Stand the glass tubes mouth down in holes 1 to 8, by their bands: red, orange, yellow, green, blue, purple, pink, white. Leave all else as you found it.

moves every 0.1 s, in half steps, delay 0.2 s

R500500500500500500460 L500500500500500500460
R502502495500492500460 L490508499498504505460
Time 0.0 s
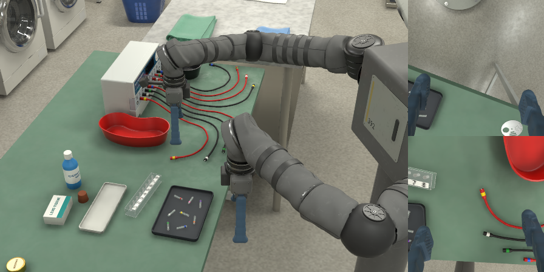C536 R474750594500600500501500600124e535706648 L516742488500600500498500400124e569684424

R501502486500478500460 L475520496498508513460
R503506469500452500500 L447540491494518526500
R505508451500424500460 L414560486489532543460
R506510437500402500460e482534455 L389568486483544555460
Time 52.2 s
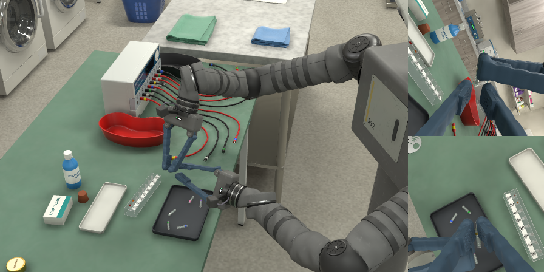C536 R471744539472586458417500556003e532728626 L477748545417500556528413541013e566721437

L485500511
hold
hold
hold
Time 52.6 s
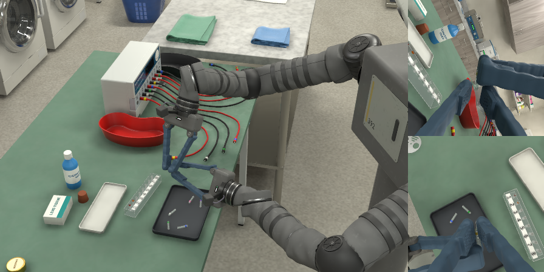C536 R471744539472586458418500557003e532728626 L474748547417500556528413541013e564721440

L500502500500500500494
hold
hold
L500500500
hold
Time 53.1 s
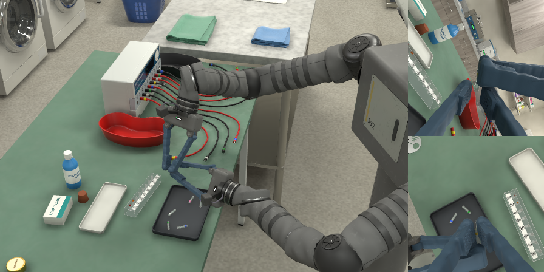C536 R471744539472586458417500557003e532728626 L474748547417500556528413541005e564721440

hold
R500500500500500500506
hold
hold
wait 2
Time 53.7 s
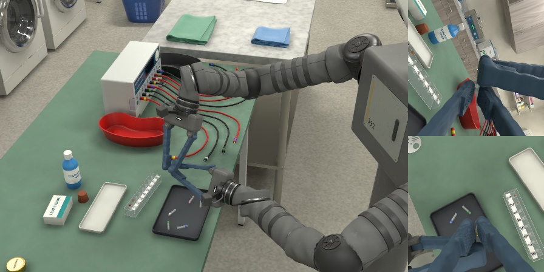C536 R471744539472586458418500557008e532728626 L474748547417500556528413541005e564721440

hold
L499502498493500504500
L498504497480500513500
L494508494457500529500
L492514490429500549500e477450513
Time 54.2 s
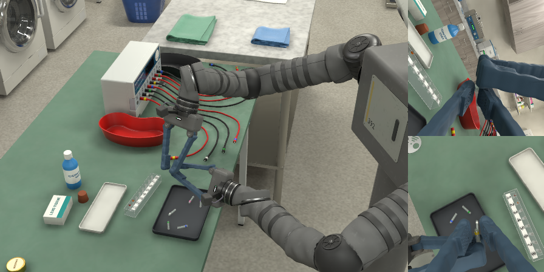C536 R471744539472586458418500557012e532728626 L474748547417500556529415543005e564720440

L489514485407500563500e471434518
L488512482396500572500e469424522
L487508480404500565500e473430522
L488504482422500553500e478442519
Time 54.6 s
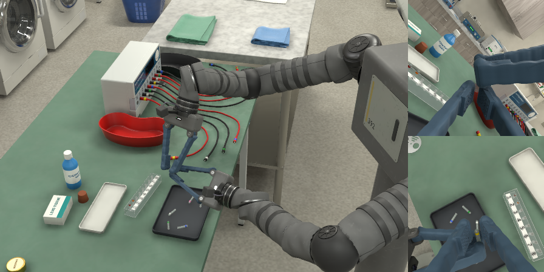C536 R471744539472586459418500557012e532728626 L473750545417500556548448571005e560711442

R500500500500500500495 L490502487447500536500e487460514
hold
hold
hold
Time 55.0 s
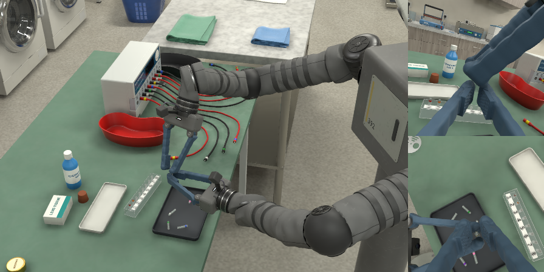C536 R471744539472586459418500557012e532728626 L471751542417500556556496583005e558704445

hold
hold
L501500502500500500507
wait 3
L500500500
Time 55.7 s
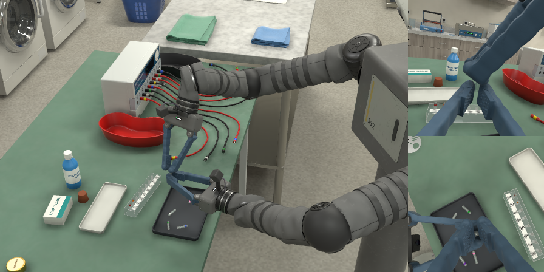C536 R471744539472586459418500557005e532728626 L471751542417500556556500583005e557703445

hold
R495500503 L504500495
R485502511 L515500489500502500500
R464508518500498500500 L535498485500506500500
